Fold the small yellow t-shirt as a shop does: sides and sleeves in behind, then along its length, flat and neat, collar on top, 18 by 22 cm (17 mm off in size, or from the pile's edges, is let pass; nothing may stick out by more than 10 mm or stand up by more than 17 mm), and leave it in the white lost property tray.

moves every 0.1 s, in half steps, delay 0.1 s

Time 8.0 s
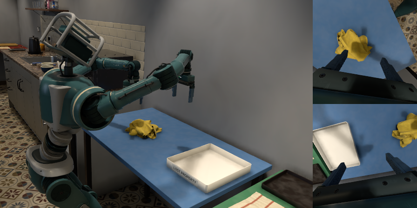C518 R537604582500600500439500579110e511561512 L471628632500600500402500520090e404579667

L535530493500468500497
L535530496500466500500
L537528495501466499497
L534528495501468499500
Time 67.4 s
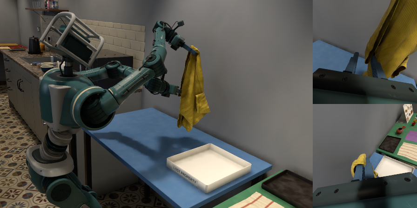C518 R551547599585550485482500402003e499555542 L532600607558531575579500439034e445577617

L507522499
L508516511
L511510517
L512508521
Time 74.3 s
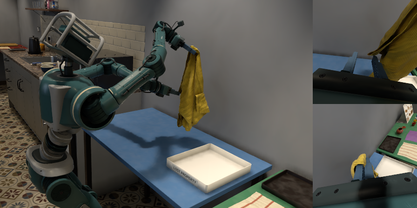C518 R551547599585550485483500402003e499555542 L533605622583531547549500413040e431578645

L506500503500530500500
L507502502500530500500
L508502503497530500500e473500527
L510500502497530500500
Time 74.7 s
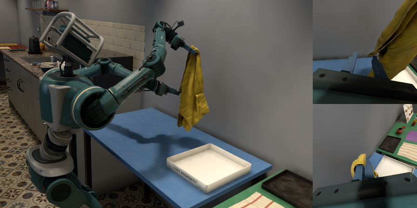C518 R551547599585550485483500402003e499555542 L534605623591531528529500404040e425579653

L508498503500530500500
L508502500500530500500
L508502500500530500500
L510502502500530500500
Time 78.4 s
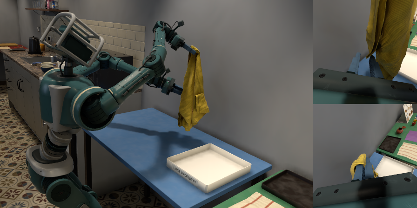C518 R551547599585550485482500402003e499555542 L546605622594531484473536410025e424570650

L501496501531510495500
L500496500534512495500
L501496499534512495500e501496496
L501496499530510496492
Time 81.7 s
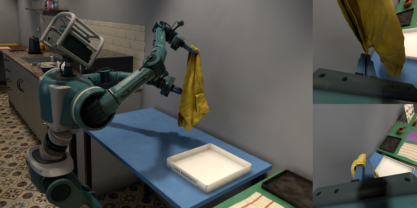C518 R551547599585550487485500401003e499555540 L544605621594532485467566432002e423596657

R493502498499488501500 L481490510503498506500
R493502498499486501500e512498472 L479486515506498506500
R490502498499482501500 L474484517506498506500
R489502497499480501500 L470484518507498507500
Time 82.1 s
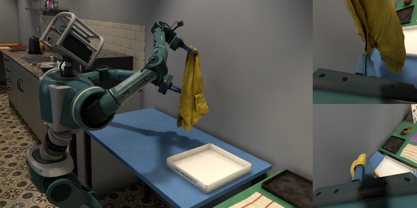C518 R550548599586551494493499400003e502555536 L541603623593535487466566434002e421593659

R489504497499478504500 L467482518507498507500
R489504497499476504500 L467480518506498509500
R486504497497476503500 L466478519507498510500
R485506496497474503500 L463476519507496510500
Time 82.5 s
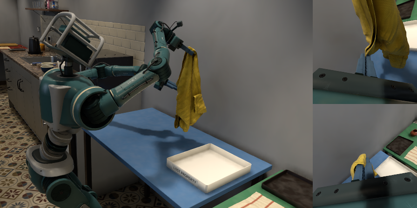C518 R547548598585553507509498400003e505556530 L534599627591540490463568436002e416589662

R484506498499472504500 L462474521508496509500
R484506498499472504500 L462472521510496510500
R483506500497472503500 L460472519508498511500
R482506498497470503500 L460472519508496511500
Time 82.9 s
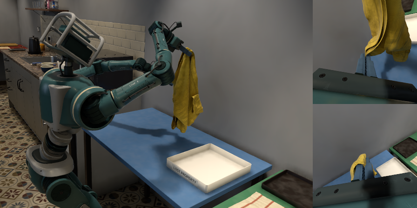C518 R544549598581555522528497404003e509559523 L526594631588547495460569439002e410583665

R483506497499470504500 L460470519508496511500
R482506496499470504500 L459466518510496510500
R480508497496468504500 L457466516510496510500
R479508498496468504500 L457466516508496511500
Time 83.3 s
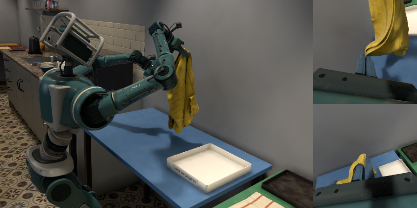C518 R540551597573557537548496412003e511562516 L518588635584554501456569443002e405577666

R479508498497468503500 L459464515510496513500
R480506497499468504500 L459464515510496513500
R480508497497468506500 L460466514510498510500
R480508497499470504500 L463466514508498511500
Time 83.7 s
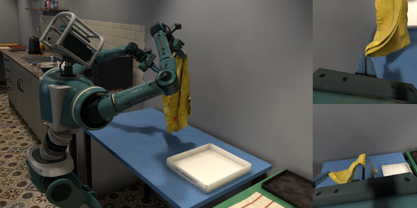C518 R536553597561560552567496426003e514566511 L509580638580560507452569446002e401571666

R480508500497472503500 L464466512508496511500
R482508498497472503500 L464462512508496509500
R482508498497472503500 L465464509508496509500
R482508498499472504500e503510483 L467466509507496510500
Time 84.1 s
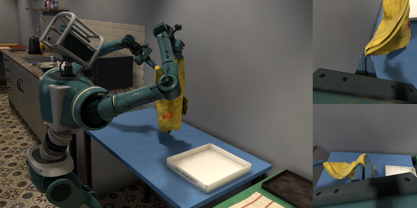C518 R532554597547563562581496442003e515570507 L501573640575565513449569449002e397566665

R482506498499474504500 L469468508507498510500
R483506497497476503500 L470468507508498509500
R483508500497478503500 L470470507507498507500
R486508500497478503500 L474470505507496507500
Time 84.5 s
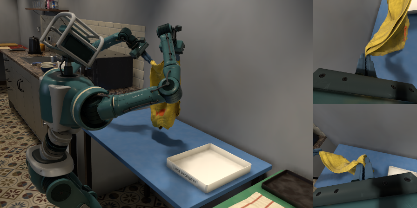C518 R528556596533565569591498458003e516572504 L494566642570569518445568452002e395561664

R487506498500480503500 L477474505506496509500
R487504498500484503500 L480476503506498506500
R490504498499486501500 L483480503504498504500
R492502500499488501500 L486484503
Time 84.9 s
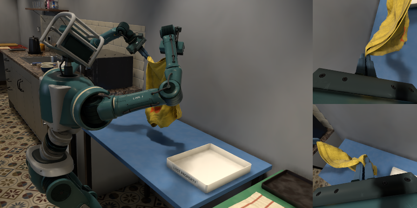C518 R525557596522566572596499472003e516574504 L489561643566571522443568454002e394557662

R493504498499492501500 L490488501503500503500
R496504499499494501500 L493492501503500503500
R497502500 L496494501
R499500501500498500500
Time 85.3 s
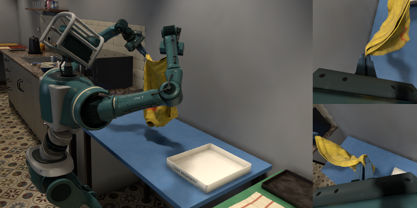C518 R524558596516567573598500478003e517575504 L487558643565572524442568455002e393556661

hold
hold
hold
hold
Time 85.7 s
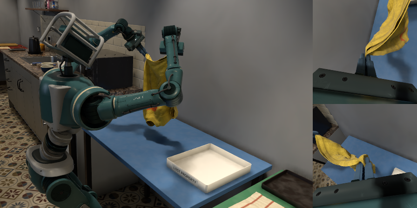C518 R524558596516567573598500479003e517575504 L487558644565572524442567455002e393556661

hold
hold
hold
hold
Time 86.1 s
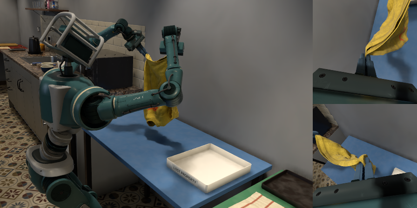C518 R524558596516567573598500479003e517575504 L487558644565572524442567455002e393556661

hold
hold
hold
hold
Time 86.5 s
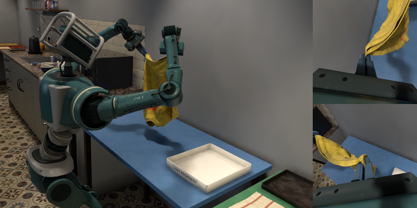C518 R524558596516567573598500479003e517575504 L487558644565572524442567455002e393556661

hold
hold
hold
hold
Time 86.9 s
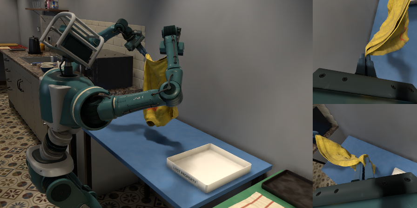C518 R524558596516567573598500479003e517575504 L487558644565572524442567455002e393556661

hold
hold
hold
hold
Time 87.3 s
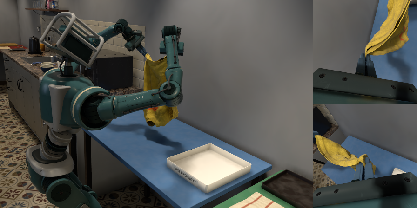C518 R524558596516567573598500479003e517575504 L487558644565572524442567455002e393556661

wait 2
R501500499 L499500501
R501500496 L497500503
R504500493 L494500506
R504500493 L493500507
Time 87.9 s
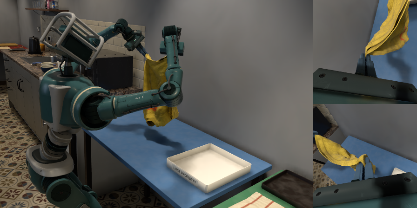C518 R524558596516567573598500479003e517575504 L486558644565572524442567455002e393556661

R506500494 L493500510
R506500494 L494500508
R506500492 L494500508
R506500492 L494500508
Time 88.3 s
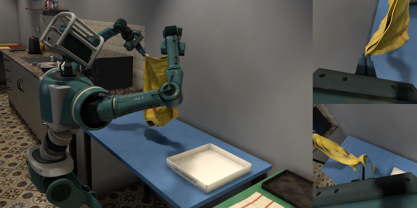C518 R525558594516567573598500479003e517576503 L485558646565572524442567455002e392556662

R504500493 L493500507
L494500506
hold
hold
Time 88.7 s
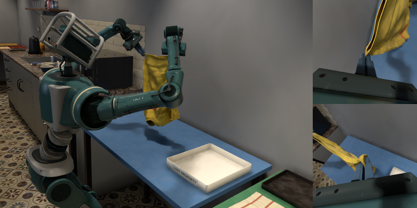C518 R526558593516567573598500479003e517576502 L484558647565572524442567455002e390557663

hold
hold
hold
hold
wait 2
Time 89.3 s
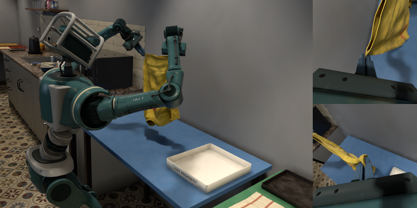C518 R526558593516567573598500479003e517576502 L484558647565572524442567455002e390557663

hold
hold
hold
hold
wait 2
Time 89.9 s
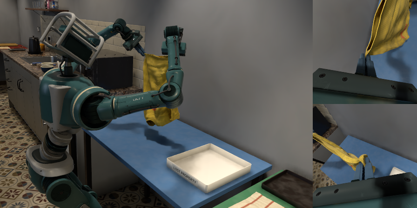C518 R526558593516567573598500479003e517576502 L484558647565572524442567455002e390557663

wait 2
R496502496 L496502499
R490504493 L490504493497502500500
R483508488 L482508490496502501500
R475512486 L475512486494504500500
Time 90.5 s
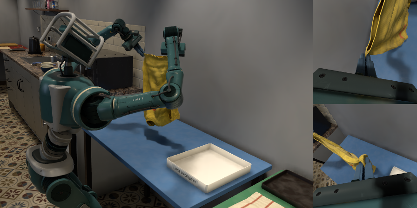C518 R525558592516567573598500479003e517576501 L483558646565572523441567454002e390557663

R468518481 L468516481492506500500
R461520477 L461520477492506500500
R456522475 L457522473489506500500
R455524474e495508463 L454524473489506500500
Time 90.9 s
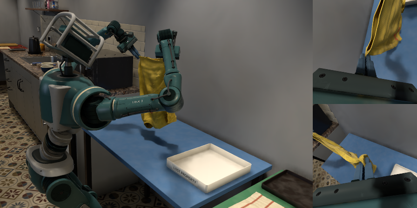C518 R518562588516567573598500479003e517579497 L475562642566573517440565453002e385560666

R452526471 L452524471487508501500e457518514
R450526468 L449526471487508501500
R451526470 L449524471489508500500
R454524473 L452524471489508500500
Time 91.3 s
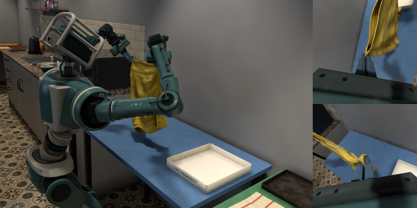C518 R508567582516567573598500479003e516581489 L465567636567574507438561451002e376564669

R456522475 L457522473489508500500
R458522477 L459520475490506501500
R465520478 L463518480492504500500
R472516483 L471514481493504501500
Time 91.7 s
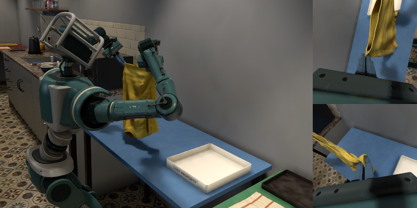C518 R499572577516567573598500479003e515582484 L456572631567574499435557450002e368569671

R480510488 L479510487494504500500
R487508493 L487508493
R494506497 L496506499
R501508501 L501508501
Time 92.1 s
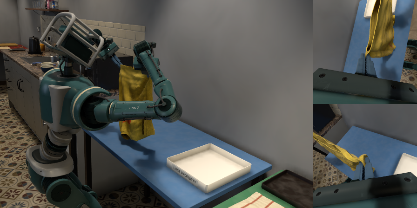C518 R495574574516567573598500479003e514583481 L452574629567574495435556449002e364571671

R508514506 L508514506
R513522510 L511522509
R515528513 L515528513
R520532514 L518534516
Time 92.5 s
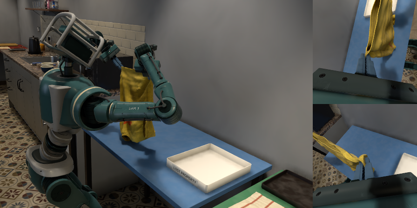C518 R496578576516567573598500479003e514585481 L454577630567574495435556449002e364573672

R522538517 L524540519
R527544522 L527544519e497516506
R531548523 L528548523501500501500
R532550524500502500500 L531552526504498501500
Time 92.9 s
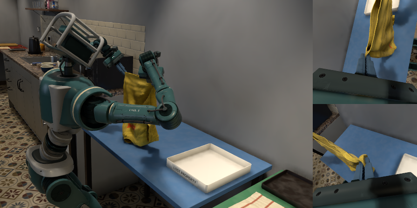C518 R502586580516567573598500479003e514589480 L459586634567574495435556449002e364576673

R538552527500504500500 L536556529508496500500
R542556532501506499500e501518501 L541558533511492500500
R546560536503506500500 L543562536514490500500
R549560536503506500500 L548562537514490500500
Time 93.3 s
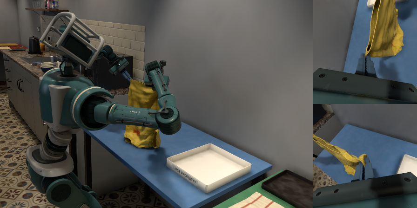C518 R510598586518567572597500476003e515594480 L467597640567575502436559450002e367580674

R550560537503508500500 L549564539514492500500
R552560539501508499500 L550562540514492500500
R553562543501508499500 L553564540516490499500
R556564543501508499500 L555564542516488499500e544514499
